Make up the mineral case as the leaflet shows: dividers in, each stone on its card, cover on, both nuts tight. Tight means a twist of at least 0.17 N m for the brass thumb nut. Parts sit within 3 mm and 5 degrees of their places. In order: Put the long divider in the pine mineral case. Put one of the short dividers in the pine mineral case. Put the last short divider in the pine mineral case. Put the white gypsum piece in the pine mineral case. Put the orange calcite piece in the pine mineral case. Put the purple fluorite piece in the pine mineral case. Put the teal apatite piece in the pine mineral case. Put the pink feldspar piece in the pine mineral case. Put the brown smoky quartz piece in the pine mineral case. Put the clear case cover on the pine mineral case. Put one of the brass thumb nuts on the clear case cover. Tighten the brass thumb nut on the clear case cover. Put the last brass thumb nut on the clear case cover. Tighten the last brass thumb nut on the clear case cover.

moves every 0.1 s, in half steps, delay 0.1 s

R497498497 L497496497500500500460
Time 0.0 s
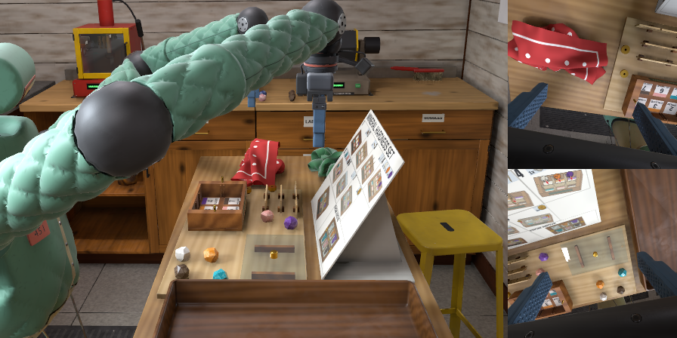C520 R530581520500600500490500400110e456547418 L498594653500600500490500401110e402580724

R492498488 L502502491500504500460
R487498472 L510510480500510500460e525500493
R477496448 L522520463500522500460e542504489
R469498424 L532530449500536500460e553496483
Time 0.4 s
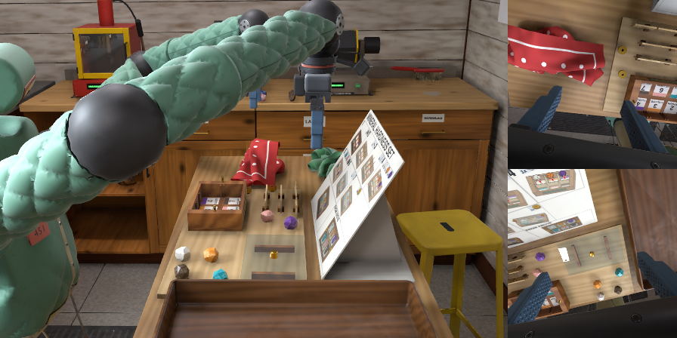C520 R527581514500600500490500400110e453548413 L501597649500600500481500402057e406580723

R462498410 L538534440500548500465
R459496405e459518432 L539536438500560497500
R458496406e457518435 L538536440500566497500
R458496406e455522433 L536538444500568500500
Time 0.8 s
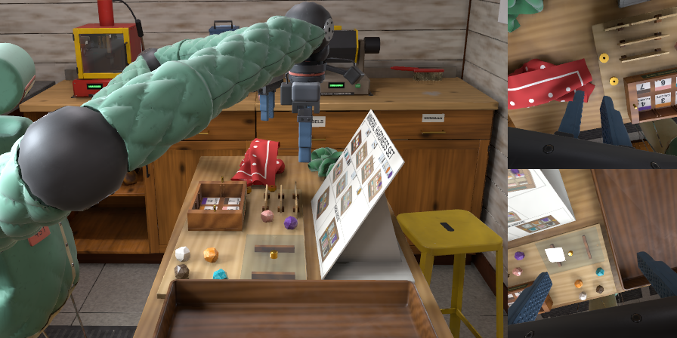C520 R520581494500600500490500400110e442551396 L509605637500600500442500418022e416576718

R459498405e455526436 L537538447500570500500
R461498406e453526439 L535540448499570499500
R459496405e451528441 L534546447499568499500
R459496407e451530443 L531550450500566500500
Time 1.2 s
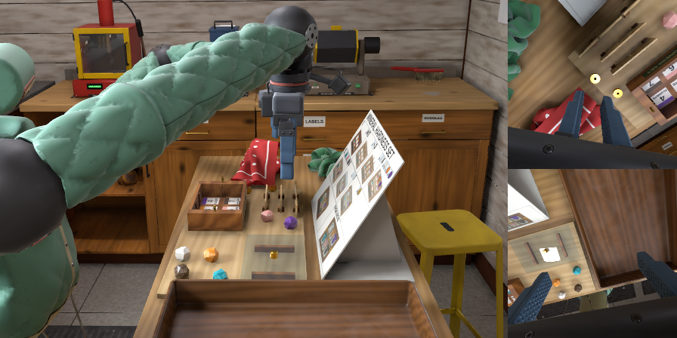C520 R511581474500600500490500400110e430556381 L518615625500600500409500458022e427573712

R459496405e447530445 L530558452500564500500
R459498402e446532446 L530564452500558497500
R459498405e446534449 L525566460500544497500
R458498403e446538452 L517568472500528500500
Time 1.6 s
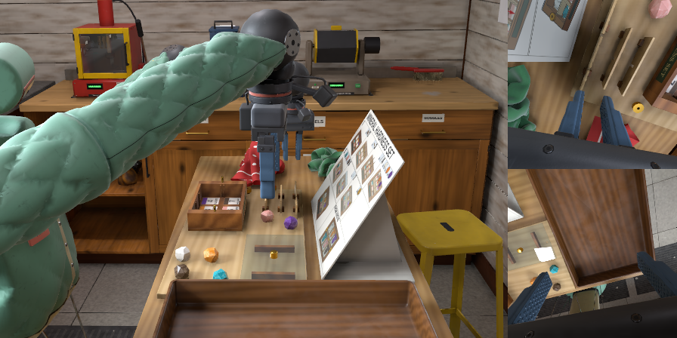C520 R503581453500600500490500400110e416563368 L524629615500600500400500500022e437574707

R459496407e447536458 L508558485500512500500
R461496412e448534462 L501546496
R466496427e461528471 L497526500
R476498446e476522482 L497508500
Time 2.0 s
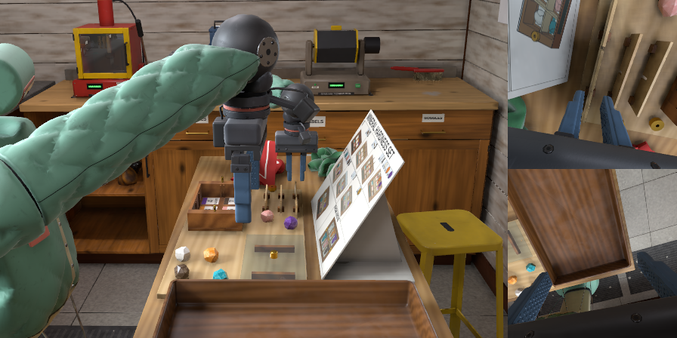C520 R495581434500600500490500400110e403570359 L525640614500600500400500505022e439577706

R487498470
hold
hold
L499498501
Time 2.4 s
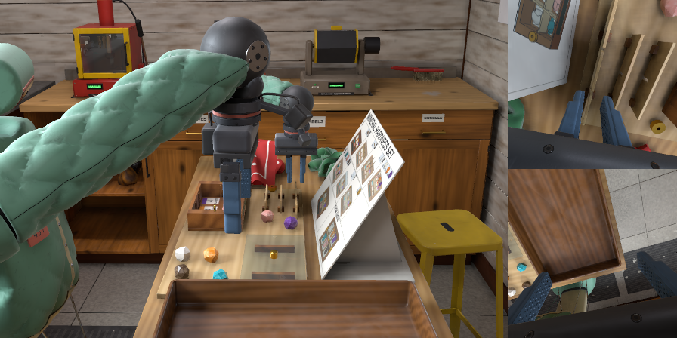C520 R493581430500600500490500400110e401572357 L526640613500600500400500505022e439577706

hold
hold
R496496499 L497496500
R494494500 L496494502
hold
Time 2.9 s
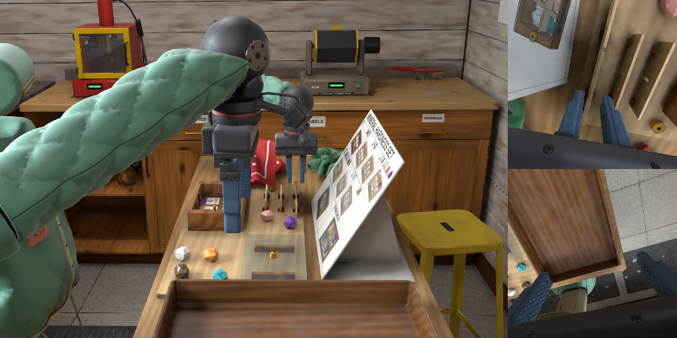C520 R493581430500600500490500400110e400572357 L526640614500600500400500505022e439577706

hold
hold
L498504485500502500500
L497510470
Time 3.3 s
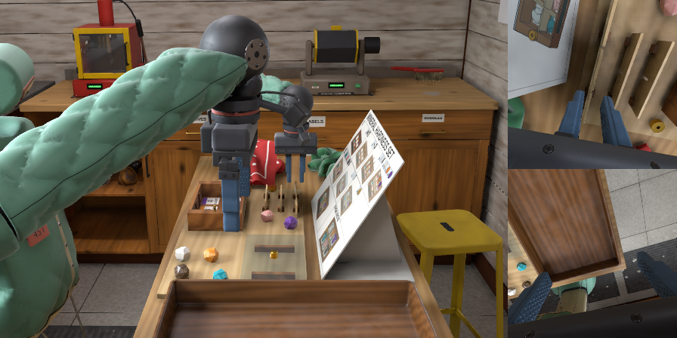C520 R493581430500600500490500400110e400572357 L525640613500600500400500505022e440577706

L498520463
L499528465
L499532477
L497526495
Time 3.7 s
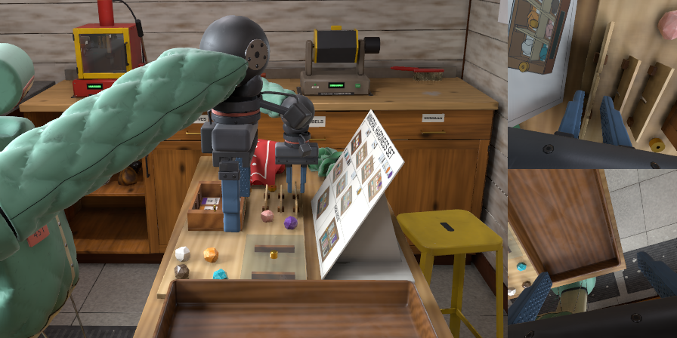C520 R493581430500600500490500400110e400572358 L526646606500600500400500506022e445577703

L496518502e511502494
hold
L499500499
hold
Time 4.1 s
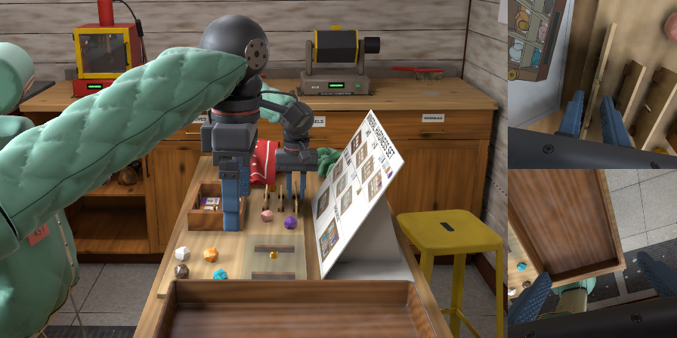C520 R493581430500600500490500400110e400571357 L525649606500600500400500506022e445577702

L499498501500500500478
L499496501
hold
hold
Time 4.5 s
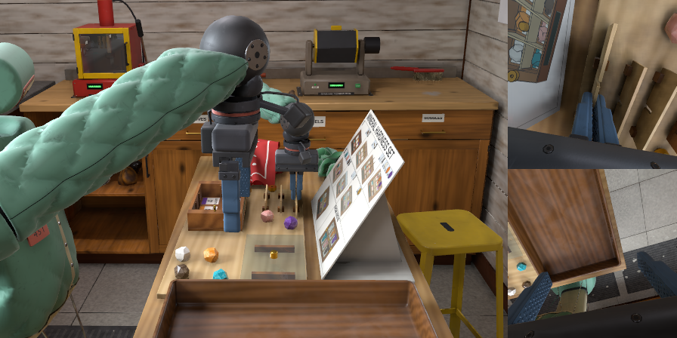C520 R493581430500600500490500400110e400572357 L525649606500600500400500506003e445577702

hold
hold
L497482500
L497462500
L499438501
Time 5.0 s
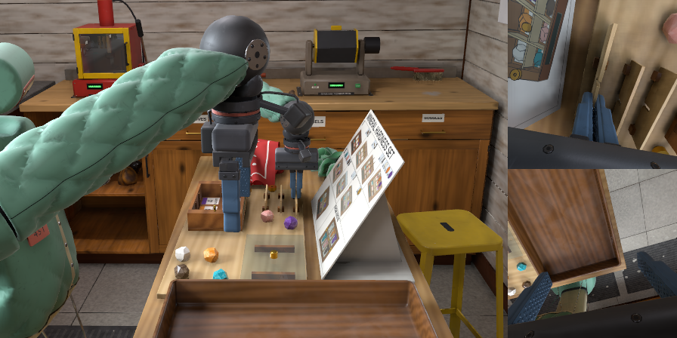C520 R493581430500600500490500400110e400572357 L525645606500600500400500506002e445577703

L494424500e497474492
L471424493e490472496
L447438488e483480504
L420466482e478492513
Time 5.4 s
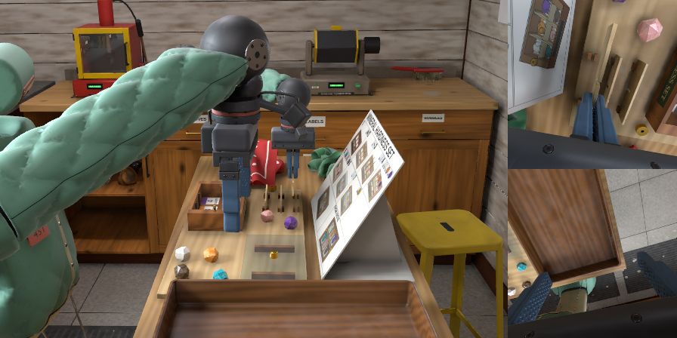C520 R493581430500600500490500400110e400572357 L520631604500600500400500506002e441572703

L401486479e477504517
L394498478e477504517
L392500477499498501500e477502514
L391498475e479500511
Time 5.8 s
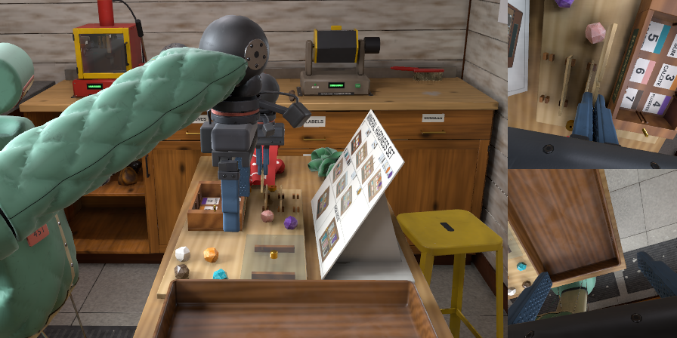C520 R493581430500600500490500400110e400572357 L498630599501600500400501505002e433572708

L392498477e482504511
L405502477e489500506
L424508483e493498502
L451518489e501504501
